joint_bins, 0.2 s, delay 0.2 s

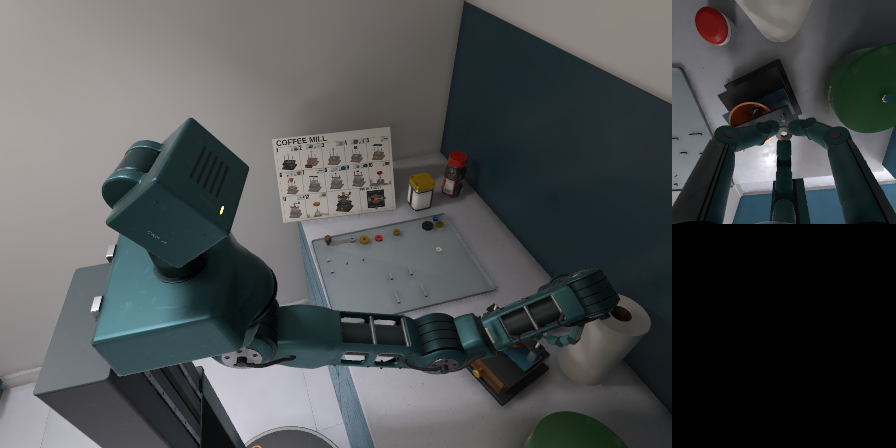R joints 8 67 58 36 -102 131, 676 -22 218, 0 0 -100, -56 -83 0, 14, tips 0 -15 152, 13 7 152, -14 8 152. Torso joints 698. Base. Camera 169 -387 991, 13 72 -68, 98 -21 -4

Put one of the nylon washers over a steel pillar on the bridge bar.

128 124 129 128 130 126 1 128 128 128 128 128 128 128 128 128 128 128 128 128
